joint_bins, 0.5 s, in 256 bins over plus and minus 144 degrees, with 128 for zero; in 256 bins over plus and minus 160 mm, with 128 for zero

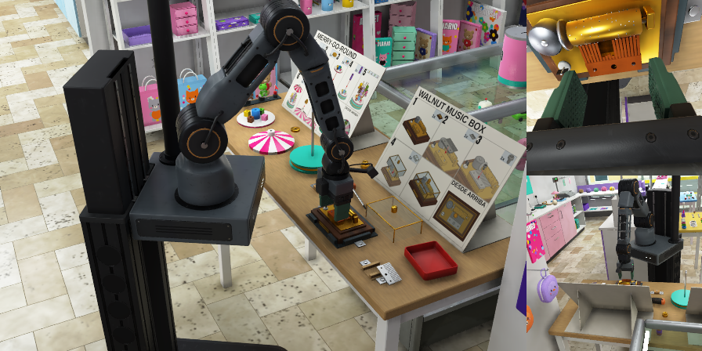R joints -18 33 131 0 17 -14, 371 100 71, -1 0 -100, 53 -85 0, 65. Torso joints 586. Base. Camera 400 -1330 1027, -13 85 -51, 99 13 -3

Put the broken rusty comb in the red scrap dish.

128 130 127 128 126 128 177 128 128 128 128
